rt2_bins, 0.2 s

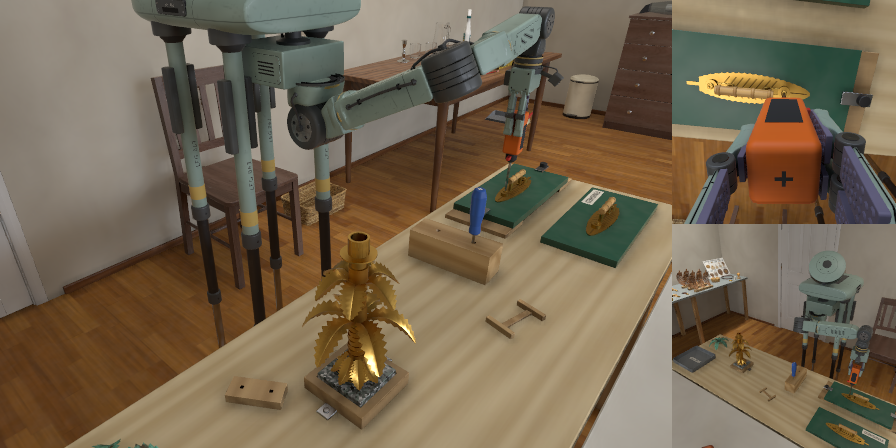R 559 390 990, 0 0 -100, 9 -100 0, 41. Base. Camera 1016 -814 1367, -59 65 -48, 75 67 -1

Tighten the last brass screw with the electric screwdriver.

0 128 128 127 128 128 128 187 128 128 128
